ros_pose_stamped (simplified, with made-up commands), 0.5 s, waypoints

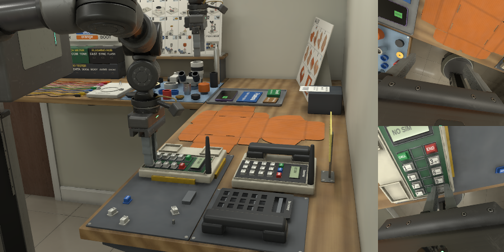R 435 -119 847, 0 0 -100, -15 -99 0, 15. L 494 396 1029, 0 0 -100, 0 -100 0, 110. Base. Camera 691 -1047 1240, -16 94 -31, 99 15 -5
right_pose: {position: {x: 0.4348, y: -0.1187, z: 0.8466}, orientation: {x: 0.997, y: -0.075, z: 0.000, w: 0.000}}
right_gripper: {position: 0.0153}
left_pose: {position: {x: 0.4944, y: 0.3960, z: 1.0290}, orientation: {x: 1.000, y: 0.000, z: 0.000, w: 0.000}}
left_gripper: {position: 0.1100}
base: {forward: 0.0000, left: 0.0000, turn_left: 0.000}

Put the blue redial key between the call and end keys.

right_pose: {position: {x: 0.4346, y: -0.1192, z: 0.8475}, orientation: {x: 0.997, y: -0.075, z: 0.000, w: 0.000}}
right_gripper: {position: 0.0308}
left_pose: {position: {x: 0.4948, y: 0.3953, z: 1.0288}, orientation: {x: 1.000, y: 0.000, z: 0.000, w: 0.000}}
base: {forward: 0.0002, left: 0.0000, turn_left: 0.001}
